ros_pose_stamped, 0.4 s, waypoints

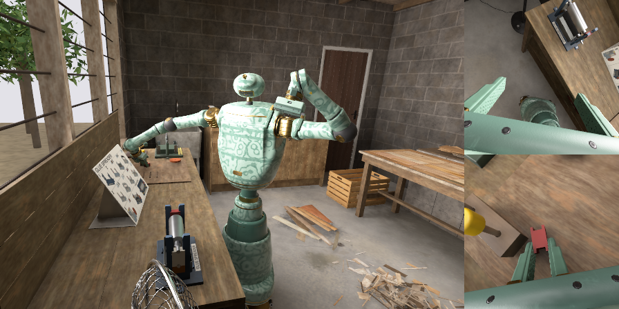R 199 -732 28, -58 -9 -81, -14 99 -1, 20. L 378 329 442, 40 -13 -91, 5 -99 16, 110. Base. Camera 1324 717 616, -81 -52 -27, -55 83 4
right_pose: {position: {x: 0.1989, y: -0.7319, z: 0.0279}, orientation: {x: 0.065, y: -0.949, z: 0.026, w: 0.307}}
right_gripper: {position: 0.0204}
left_pose: {position: {x: 0.3780, y: 0.3289, z: 0.4423}, orientation: {x: 0.976, y: 0.039, z: 0.203, w: 0.074}}
left_gripper: {position: 0.1100}
base: {forward: 0.0000, left: 0.0000, turn_left: 0.000}

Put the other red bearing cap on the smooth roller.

right_pose: {position: {x: 0.2078, y: -0.7214, z: 0.0885}, orientation: {x: 0.083, y: -0.952, z: 0.028, w: 0.294}}
right_gripper: {position: 0.0000}
left_pose: {position: {x: 0.3779, y: 0.3290, z: 0.4423}, orientation: {x: 0.975, y: 0.039, z: 0.203, w: 0.075}}
base: {forward: 0.0000, left: -0.0001, turn_left: 0.000}
